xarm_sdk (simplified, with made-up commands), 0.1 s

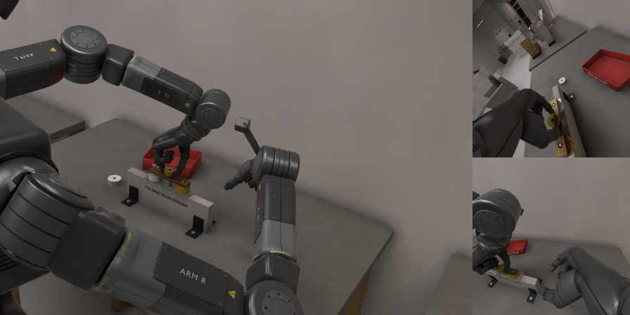R 523 -82 190, -14 66 -74, 98 21 0, 20, tips 15 23 124, 15 70 126, 6 44 74, -10 40 66, -21 39 60. L 506 119 129, 0 1 -100, 41 -91 0, 13, tips 13 -28 124, 18 -68 126, 6 -44 67, -9 -40 60, -21 -40 54. Base. Camera -230 -751 787, 66 59 -47, 70 -70 10
right.set_servo_cartesian([522.6, -82.1, 190.0, -179.9, -42.1, 101.9])
right.set_gripper_position(174)
right.move_thumb(14.7, 22.5, 124.4)
right.move_index(15.2, 70.5, 125.8)
right.move_middle(6.0, 43.8, 74.5)
right.move_ring(-9.6, 40.2, 66.2)
right.move_little(-21.2, 39.3, 59.8)
left.set_servo_cartesian([506.4, 119.5, 128.6, -179.8, -0.4, 24.1])
left.set_gripper_position(114)
left.move_thumb(13.3, -28.0, 124.1)
left.move_index(17.6, -68.0, 125.7)
left.move_middle(6.5, -43.7, 67.4)
left.move_ring(-8.8, -39.5, 60.2)
left.move_little(-20.5, -39.7, 53.9)
base.move(0.0, 0.0, 0.0)

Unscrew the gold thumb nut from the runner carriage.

right.set_servo_cartesian([521.9, -82.1, 190.1, -179.9, -42.1, 101.9])
right.set_gripper_position(175)
right.move_thumb(14.8, 22.2, 124.4)
right.move_index(15.0, 70.8, 125.8)
right.move_middle(5.9, 43.8, 74.5)
right.move_ring(-9.7, 40.2, 65.5)
right.move_little(-20.9, 38.7, 59.1)
left.set_servo_cartesian([505.7, 120.0, 128.7, -179.8, -0.3, -5.4])
left.set_gripper_position(146)
left.move_thumb(13.3, -25.3, 124.2)
left.move_index(18.6, -70.0, 125.7)
left.move_middle(6.5, -43.7, 67.2)
left.move_ring(-8.9, -39.6, 60.4)
left.move_little(-20.6, -39.4, 53.2)
base.move(-0.1, 0.0, 0.0)
